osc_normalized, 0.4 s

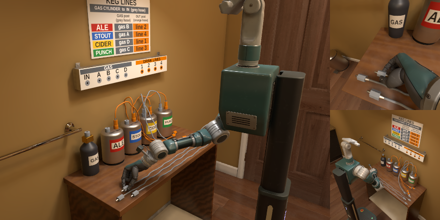R 496 155 14, -3 61 -79, 98 -14 -15, 4, tips 16 32 124, 16 59 124, 6 43 71, -10 40 63, -21 39 57. Base. Camera -151 961 727, 46 -83 -32, -87 -49 1

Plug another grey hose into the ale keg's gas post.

[0.008, 0.000, 0.065, 0.000, 0.000, 0.000, 1.00, 0.000, 0.000, 0.000, 0.000, 0.000, 0.000, 0.001, 0.001, -0.023, 0.001, 0.006, -0.023, -0.004, 0.005, -0.023, 0.000, 0.000, 0.000]
